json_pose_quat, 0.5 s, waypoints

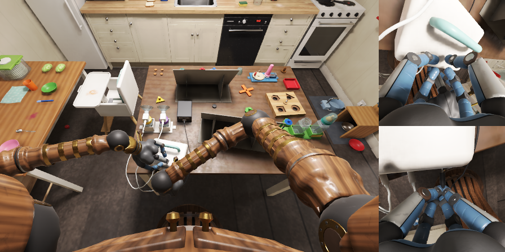R 320 92 33, 22 -4 -98, -87 -47 -17, 0, tips 0 -5 180, 6 4 182, -7 7 182, -13 -5 185. L 413 143 134, 7 -46 -88, 89 -37 27, 26, tips 0 23 179, 22 0 178, 0 -23 179, -23 0 179. Base. Head 0 57. Camera 104 3 938, 54 0 -84, 0 -100 0
{"right": {"position": [0.320, 0.092, 0.033], "rotation": [0.038, -0.851, 0.514, -0.105], "gripper": 0.000, "thumb": [0.000, -0.005, 0.180], "index": [0.006, 0.004, 0.182], "middle": [-0.007, 0.007, 0.182], "ring": [-0.013, -0.005, 0.185]}, "left": {"position": [0.413, 0.143, 0.134], "rotation": [0.223, 0.823, 0.513, -0.094], "gripper": 0.026, "thumb": [0.000, 0.023, 0.179], "index": [0.022, 0.000, 0.178], "middle": [0.000, -0.023, 0.179], "ring": [-0.023, 0.000, 0.179]}, "base": [0.000, 0.000, 0.000], "head": [0.001, 0.999]}

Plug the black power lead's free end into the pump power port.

{"right": {"position": [0.317, 0.093, 0.034], "thumb": [0.000, 0.008, 0.172], "index": [-0.017, 0.000, 0.169], "middle": [0.000, -0.017, 0.169], "ring": [0.016, 0.000, 0.169]}, "left": {"position": [0.413, 0.143, 0.127], "rotation": [0.222, 0.823, 0.514, -0.096], "index": [0.048, -0.007, 0.187], "middle": [0.000, -0.023, 0.178], "ring": [-0.022, 0.001, 0.179]}, "head": [-0.002, 0.999]}
